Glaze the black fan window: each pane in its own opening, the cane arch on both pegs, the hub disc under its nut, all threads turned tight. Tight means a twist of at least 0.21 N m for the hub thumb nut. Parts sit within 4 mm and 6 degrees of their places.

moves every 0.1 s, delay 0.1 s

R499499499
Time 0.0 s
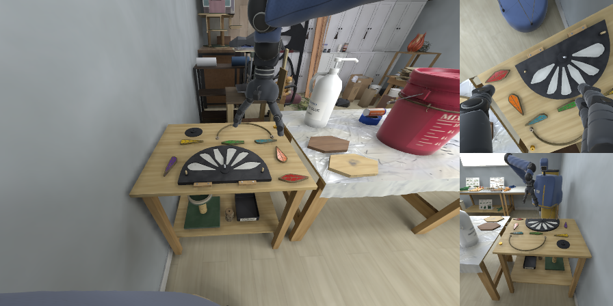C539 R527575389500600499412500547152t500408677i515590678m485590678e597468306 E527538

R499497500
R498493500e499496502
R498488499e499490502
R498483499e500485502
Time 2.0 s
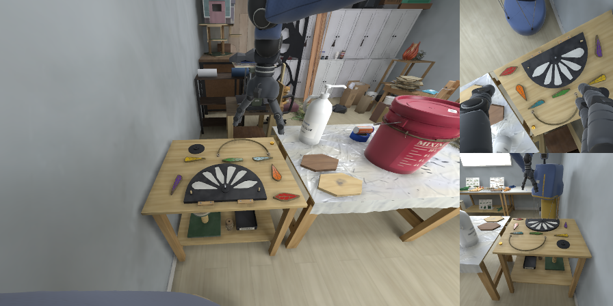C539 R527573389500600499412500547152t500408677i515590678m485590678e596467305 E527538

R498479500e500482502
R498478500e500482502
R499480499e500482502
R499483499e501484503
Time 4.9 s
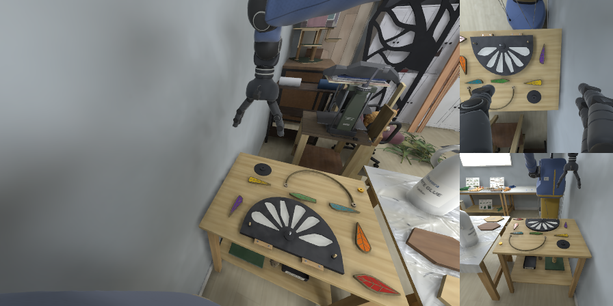C539 R527575389500600500412500547152t500408677i515590678m485590678e597468306 E527538

hold
hold
hold
hold
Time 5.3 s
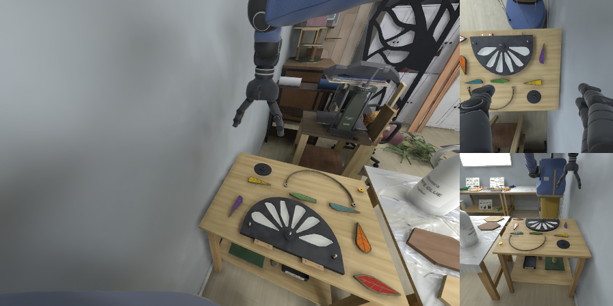C539 R527575389500600499412500547152t500408677i515590678m485590678e597468305 E527538

E498501
E481510
E452524
E421540
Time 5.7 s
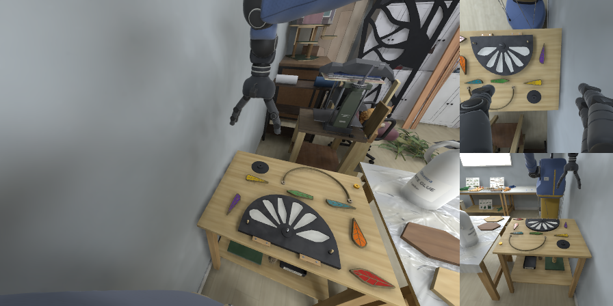C541 R515574391500600499409500541152t500408677i515590678m485590678e591468313 E523540

E401550
E402550
E425538
hold
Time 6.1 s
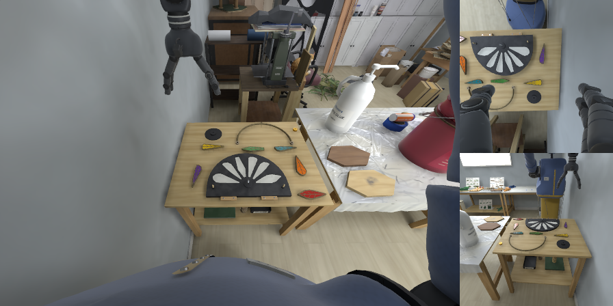C552 R452571388500600499400500502152t500408677i515590678m485590678e552464346 E500552

hold
hold
hold
hold
hold
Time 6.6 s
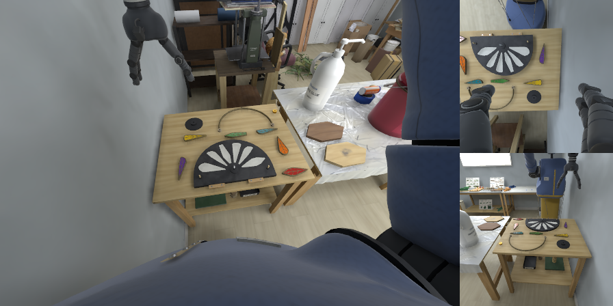C554 R442570385500600499400500495152t500408677i515590678m485590678e545464349 E496554

hold
R494499485t500507500i500493500m500493500
R489502471500500501500t500512500i500488500m500488500
R487516464t500511500i500489500m500489500
R487532464500500501500t500509499i500490499m500490499e494516512
